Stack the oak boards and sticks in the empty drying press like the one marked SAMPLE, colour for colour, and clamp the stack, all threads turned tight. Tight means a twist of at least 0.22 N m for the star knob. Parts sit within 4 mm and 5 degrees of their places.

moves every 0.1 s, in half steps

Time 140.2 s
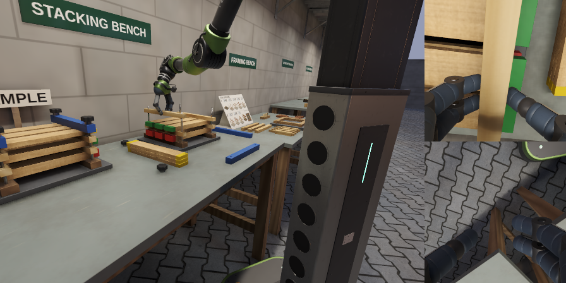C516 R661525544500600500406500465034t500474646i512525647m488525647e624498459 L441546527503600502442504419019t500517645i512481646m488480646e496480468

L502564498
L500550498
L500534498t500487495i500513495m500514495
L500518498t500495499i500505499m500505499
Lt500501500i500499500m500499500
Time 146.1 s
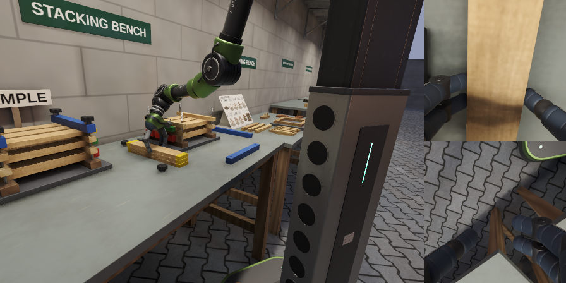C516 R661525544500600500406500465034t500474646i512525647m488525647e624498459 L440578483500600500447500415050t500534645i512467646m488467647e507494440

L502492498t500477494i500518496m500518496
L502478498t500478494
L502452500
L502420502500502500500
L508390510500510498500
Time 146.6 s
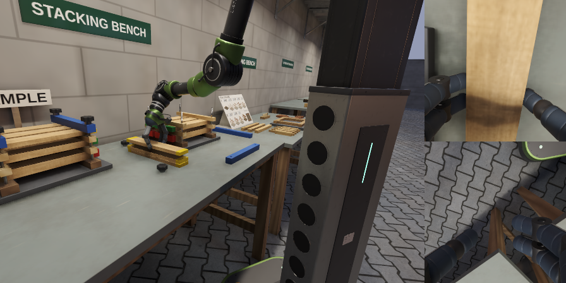C516 R661525544500600500406500465034t500474646i512525647m488525647e624498459 L440571483500600500447500415049t500533645i512467646m488467647e509495439

L514366524500522498500
L525368543500540500500
L535388563500558500500
L542420579500570500500
L542446591500578500500
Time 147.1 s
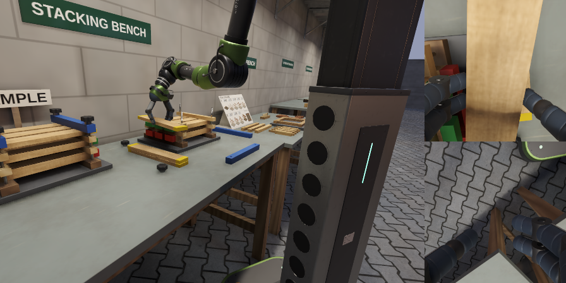C516 R661525544500600500406500465034t500474646i512525647m488525647e624498459 L445547493500600500424500435049t500533645i512467646m488467647e513496438

L538464601500580500500
L528472609502582500500
L520474618502580498500
L509474624502578498500
L499474632502574500500
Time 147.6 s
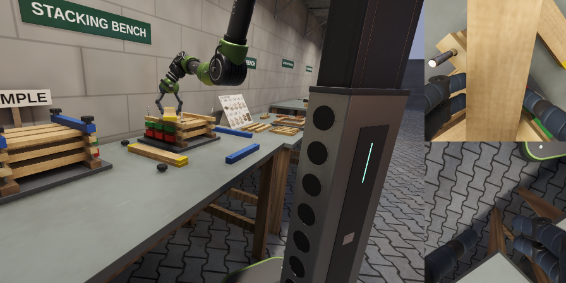C516 R661525544500600500406500465034t500474646i512525647m488525647e624498459 L451541517501600500401501487049t500533645i512467646m488467647e512494445

L491476638502572500500
L483476642502570500500
L479476644502568500500
L477478638502564500500
L477484628502558500500
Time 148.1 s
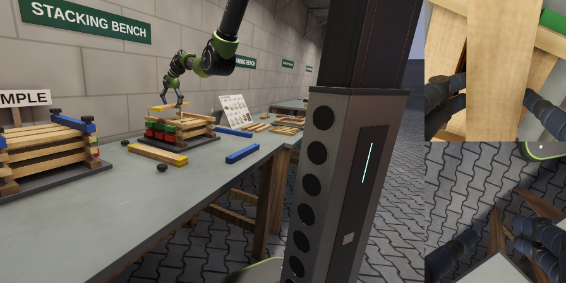C516 R661525544500600500406500465034t500474646i512525647m488525647e624498459 L447537546501600499407501537049t500533645i512467646m488467647e504485464

L480502604502548500500
L486530574502536500500
L491550544502522498500
L498552520
L498540504
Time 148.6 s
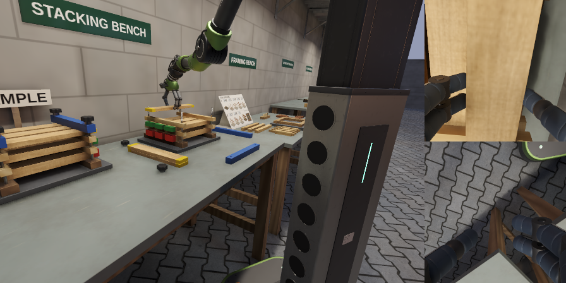C516 R661525544500600500406500465034t500474646i512525647m488525647e624498459 L444543562501600499420502560049t500533645i512467646m488467647e498474476

hold
hold
hold
hold
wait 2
L502496496
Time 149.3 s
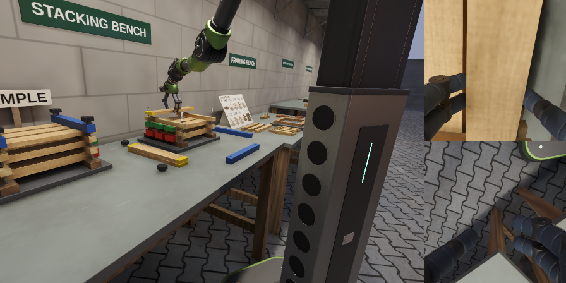C516 R661525544500600500406500465034t500474646i512525647m488525647e624498459 L444546562501600499420501560049t500533645i512467646m488467647e498474477

hold
hold
hold
L500508496
L498518496502500502500
L498524496
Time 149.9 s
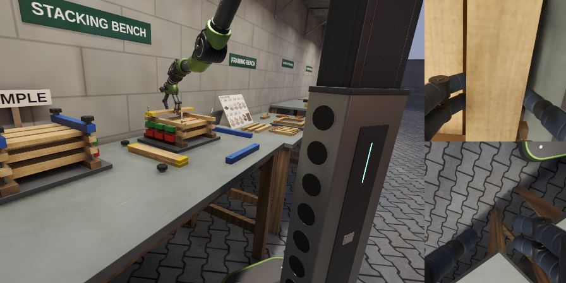C516 R661525544500600500406500465034t500474646i512525647m488525647e624498459 L444547562501600499420502560049t500533645i512467646m488467647e498474477

L498524498t500484496i500514497m500514497
L500516498500500500500t500494499i500505499m500505499
Lt500501500i500499500m500499500
Lt500502500i500498500m500498500
Lt500502500i500498500m500498500
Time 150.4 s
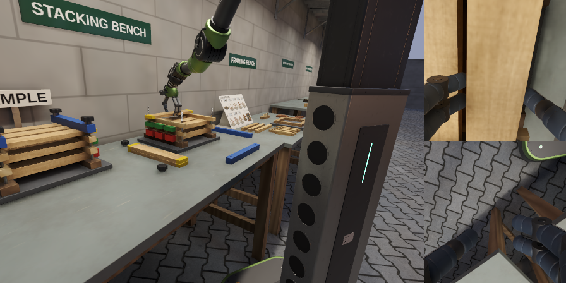C516 R661525544500600500406500465034t500474646i512525647m488525647e624498459 L444551562501600500420501559055t500536645i512465646m488465647e497473477

hold
hold
Lm500499500
hold
Lt500501500
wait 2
L500486498i500499500
L500470496t500504500i500495500m500496500
L500444492500496500500t500509500i500491500m500492500
L500426482500492500500
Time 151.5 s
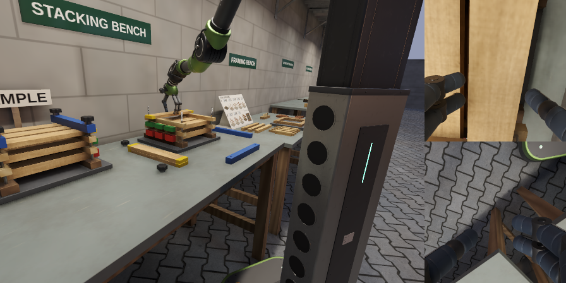C516 R661525544500600500406500465034t500474646i512525647m488525647e624498459 L444547562501600500419501559063t500541645i512460646m488461647e498474476

L499434458500478500500m500495500
L497456432500462500500
L496484398500442500500t500500501
L495500372500426500500
L493510352500414500500
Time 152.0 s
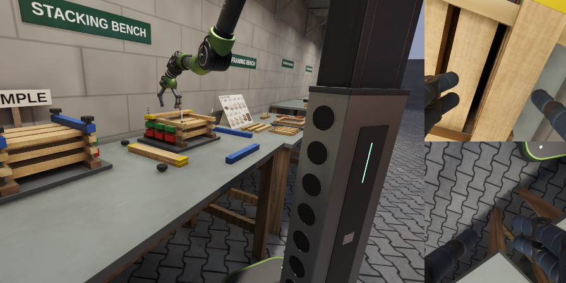C516 R661525544500600500406500465034t500474646i512525647m488525647e624498459 L443539547501600501406500533073t500546646i512456646m488456647e502483465

L493514344498408500500
L493516342498408500500
L493516342498406500500
L493516342498406500500
L493518342498406500500
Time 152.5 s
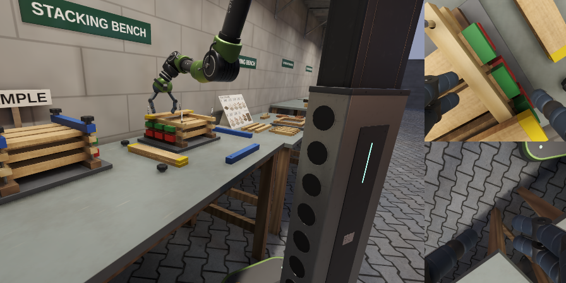C516 R661525544500600500406500465034t500474646i512525647m488525647e624498459 L442542515500600501406501467073t500545646i512456646m488456647e508492449

L491528344498410500500
L493544352498414500500
L495578376498428500500
L496610404496444500500
L497626438496464500500
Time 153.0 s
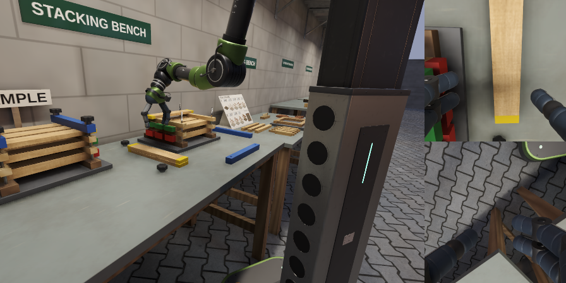C516 R661525544500600500406500465034t500474646i512525647m488525647e624498459 L441551488500600501436501423073t500545646i512456646m488456647e511496438

L499622464498480500500
L500596484
L502566492
L502536496
hold
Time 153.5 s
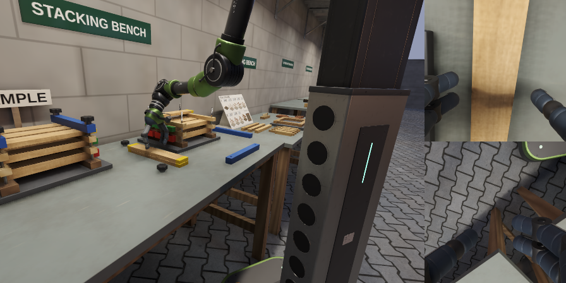C516 R661525544500600500406500465034t500474646i512525647m488525647e624498459 L440573482500600500446500416073t500545646i512456646m488456647e509495438

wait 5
L500498500
hold
hold
hold
L502506500500498500500
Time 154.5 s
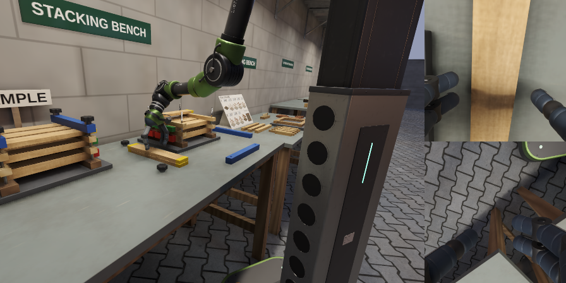C516 R661525544500600500406500465034t500474646i512525647m488525647e624498459 L440573482500600500446500416073t500545646i512456646m488456647e509495438

L504516500
L504528500
L502536500t500496500i500505500m500504500
L502536500m500505500
L502530500t500495500i500505500m500505500
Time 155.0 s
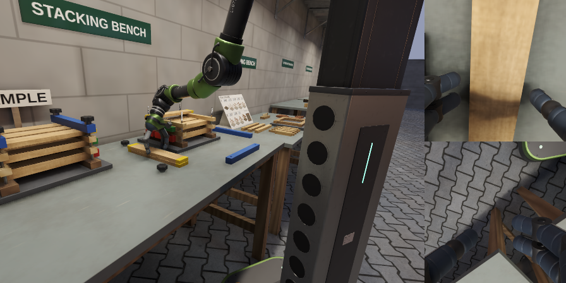C516 R661525544500600500406500465034t500474646i512525647m488525647e624498459 L441578483500600500447500415069t500543646i512458646m488458647e508494440

Lt500495500i500505500m500505500
Lt500495500i500505500m500505500
L500500498t500495500i500505500m500505500
Lt500495500i500505500m500505500
Lt500500499i500505500m500505500
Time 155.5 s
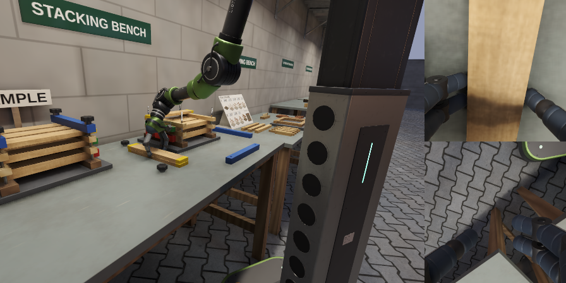C516 R661525544500600500406500465034t500474646i512525647m488525647e624498459 L441581483500600500447500415054t500536646i512465646m488465647e507494441

Li500505500m500505500
Lt500494499i500502500m500503500
Lt500484497i500507498m500507498
Lt500476494i500513497m500513497
Lt500477494i500516497m500516496
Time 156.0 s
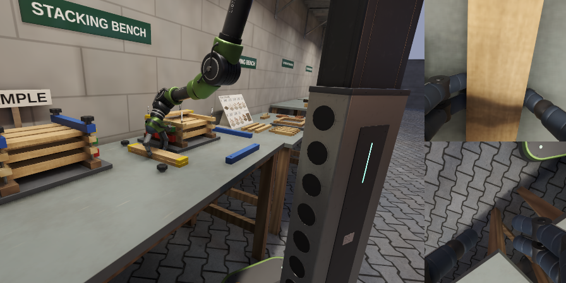C516 R661525544500600500406500465034t500474646i512525647m488525647e624498459 L441581483500600500447500415050t500533645i512467646m488467647e507494441

L500492498t500478494i500518496m500518496
L502480498
L502454500
L502422502
L504388506500506500500
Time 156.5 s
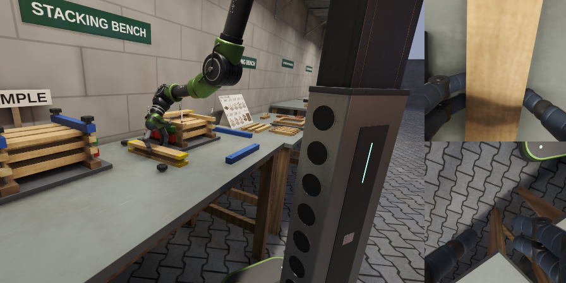C516 R661525544500600500406500465034t500474646i512525647m488525647e624498459 L441575483500600500447500415049t500533645i512467646m488467647e509495439

L506362516500512500500
L511350532500524500500
L517354552500536500500
L525376573500552498500
L528408591500564498500
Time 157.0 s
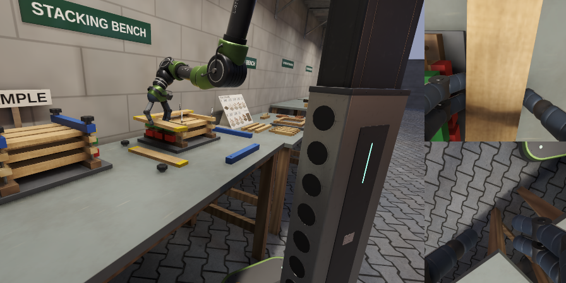C516 R661525544500600500406500465034t500474646i512525647m488525647e624498459 L443547491500600500431500427049t500533645i512467646m488467647e512496438

L532440603500574500500
L532464611500578500500
L534478613500580500500
L534484613502580500500
L534486613502580500500
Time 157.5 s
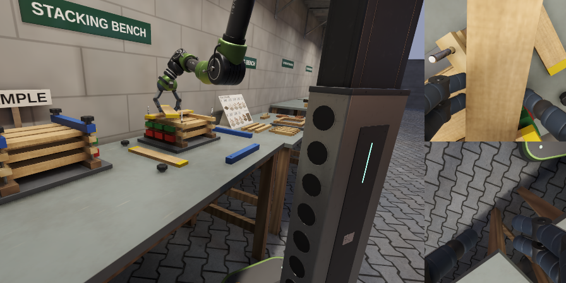C516 R661525544500600500406500465034t500474646i512525647m488525647e624498459 L449539514500600499403500475049t500533645i512467646m488467647e512494446

L534486613502580500500
L534486615502580498500
L534486615502580498500
L532488609502576500500
L530492599502570500500
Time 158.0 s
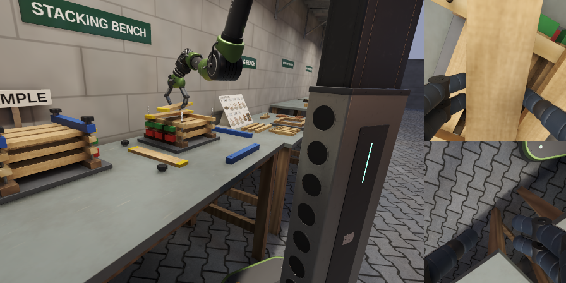C516 R661525544500600500406500465034t500474646i512525647m488525647e624498459 L456536538501600499405501532049t500533645i512467646m488467647e510490456

L524510581502558500500
L517536558502542500500
L511554534502526500500
L506554516
L502540504
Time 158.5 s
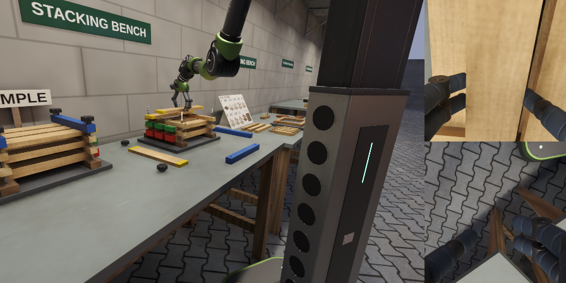C516 R661525544500600500406500465034t500474646i512525647m488525647e624498459 L460543551500600499419501559049t500533645i512467646m488467647e509487462

hold
hold
hold
hold
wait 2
L500506498
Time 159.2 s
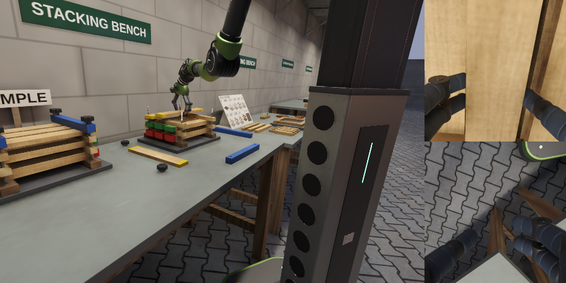C516 R661525544500600500406500465034t500474646i512525647m488525647e624498459 L460546551500600500419500559049t500533645i512467646m488467647e509487461

L498516496500502500500
L498522496t500479495m500519495
L498524498t500484497i500514497m500514497
L500516498500500500500t500495499i500505499m500505499
Lt500501500i500499500m500499500
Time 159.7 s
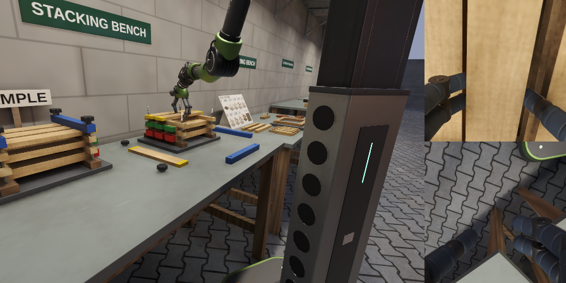C516 R661525544500600500406500465034t500474646i512525647m488525647e624498459 L459550551500600499420501560050t500534645i512467646m488467646e509487462

Lt500502500i500498500m500498500
Lt500502500i500498500m500498500
hold
Li500499500m500499500
L500498498504500504500
L502494498508500510500
L502490498514500516500
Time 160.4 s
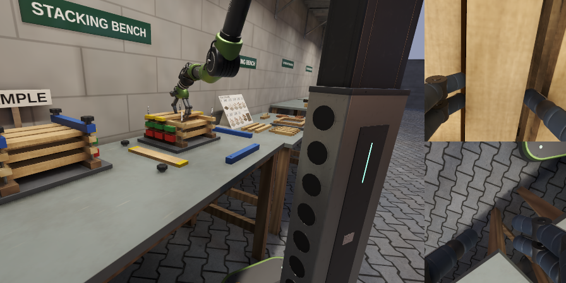C516 R661525544500600500406500465034t500474646i512525647m488525647e624498459 L459551551498600501420498559055t500536645i512464646m488464646e509488461

L500490498516500522500
L498492498514500518500
L498494498510500514500
L498496500
hold
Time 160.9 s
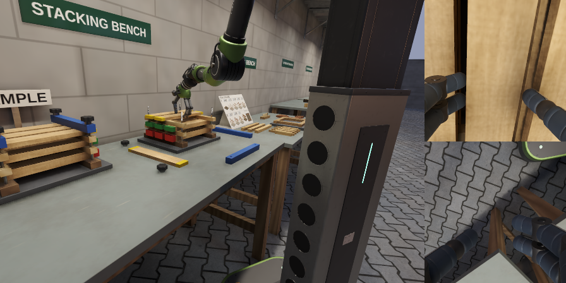C516 R661525544500600500406500465034t500474646i512525647m488525647e624498459 L459549551487599509421484559056t500536645i512464646m488464646e513491456

hold
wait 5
L500498496t500501500
hold
hold
hold
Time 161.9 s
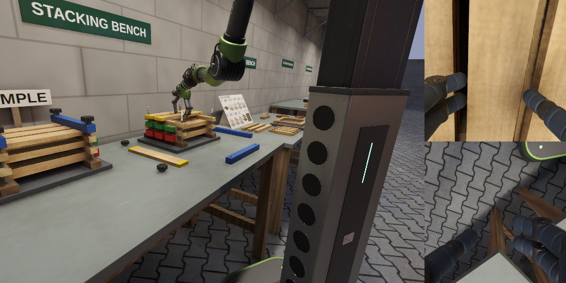C516 R661525544500600500406500465034t500474646i512525647m488525647e624498459 L459549551486599509421483559057t500537645i512464646m488464646e513491455

L500486498t500501501
L500468496t500505501i500496500m500496500
L498442492500496500500t500508500i500492500m500492500
L496424482500490498500t500507500
L491430460498474498500
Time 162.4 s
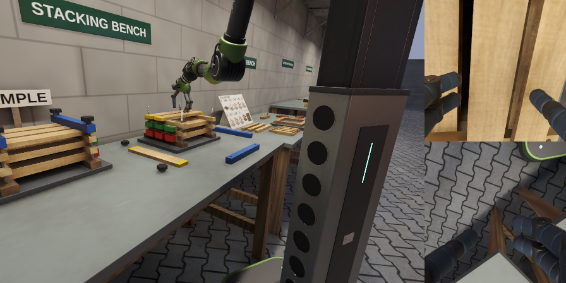C516 R661525544500600500406500465034t500474646i512525647m488525647e624498459 L458540550487599509419484556071t500545645i512457646m488457647e513491455

L483448432498454496500
L474470399496432494500
L467484373496416492500
L463490357498406490500
L461492351498400490500
